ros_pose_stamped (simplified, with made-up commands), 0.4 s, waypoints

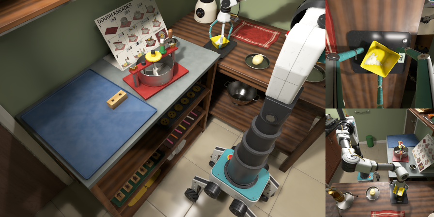R 515 -529 816, 0 2 -100, 48 88 2, 112, tips 0 -62 199, 54 31 199, -54 31 199. Base. Camera -15 664 1677, 42 -47 -78, -78 -63 -5
pose: {position: {x: 0.5150, y: -0.5292, z: 0.8164}, orientation: {x: -0.249, y: -0.968, z: -0.012, w: 0.001}}
gripper: {position: 0.1121}
thumb: {thumb_x: 0.0000, thumb_y: -0.0624, thumb_z: 0.1990}
index: {index_x: 0.0544, index_y: 0.0314, index_z: 0.1992}
middle: {middle_x: -0.0537, middle_y: 0.0315, middle_z: 0.1990}
base: {forward: 0.0000, left: 0.0000, turn_left: 0.000}

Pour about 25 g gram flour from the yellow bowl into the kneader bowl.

pose: {position: {x: 0.5150, y: -0.5293, z: 0.8163}, orientation: {x: -0.249, y: -0.968, z: -0.012, w: 0.001}}
gripper: {position: 0.0813}
thumb: {thumb_x: 0.0000, thumb_y: -0.0451, thumb_z: 0.1990}
index: {index_x: 0.0401, index_y: 0.0235, index_z: 0.1992}
middle: {middle_x: -0.0395, middle_y: 0.0226, middle_z: 0.1990}
base: {forward: 0.0000, left: -0.0001, turn_left: 0.000}
